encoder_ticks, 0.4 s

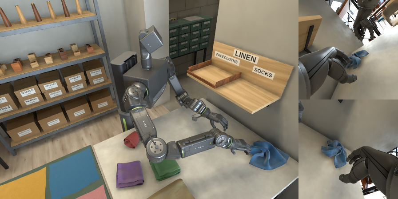R joints 60 42 -67 91 54 -41 19, 634 -131 113, 23 14 -96, 82 50 27, 41, tips 13 13 105, 18 66 105, 4 66 105, -11 66 102, -23 68 92. L joints 22 9 -47 116 -22 -76 44, 519 -8 113, 46 -4 -89, -88 9 -46, 38, tips 12 -14 105, 18 -65 105, 3 -65 105, -11 -66 102, -23 -67 92. Torso joints 669. Base. Camera 542 -847 907, -41 70 -58, 89 46 -8
2731,2527,1289,3080,2657,1582,2259,41,13,13,105,18,66,105,4,66,105,-11,66,102,-23,68,92,2302,2149,1510,3363,1803,1178,2544,38,12,-14,105,18,-65,105,3,-65,105,-11,-66,102,-23,-67,92,669,0,0,2048

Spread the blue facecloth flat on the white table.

2756,2378,1285,2901,2565,1535,2341,41,13,13,105,17,67,105,4,66,105,-11,66,102,-23,68,92,2302,2149,1510,3363,1803,1178,2544,38,12,-13,105,18,-65,105,3,-65,105,-11,-66,102,-23,-67,92,669,0,0,2048
